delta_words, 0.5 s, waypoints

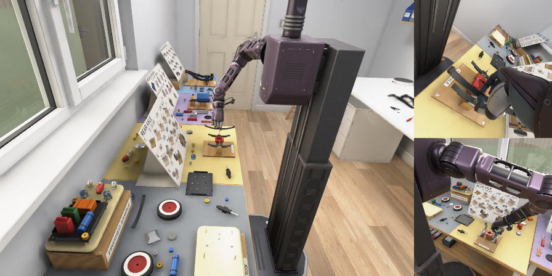R 91 636 1185, 3 100 1, -8 1 -100, 2, tips 14 27 91, 16 47 92, 6 36 58, -9 34 51, -18 34 46. Base. Camera 734, 2 50 86, 100 -3 0

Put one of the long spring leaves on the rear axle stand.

R left 1 down 12 tipaway 0 close 2t500504499i501497498m500500500r500500501l500500500
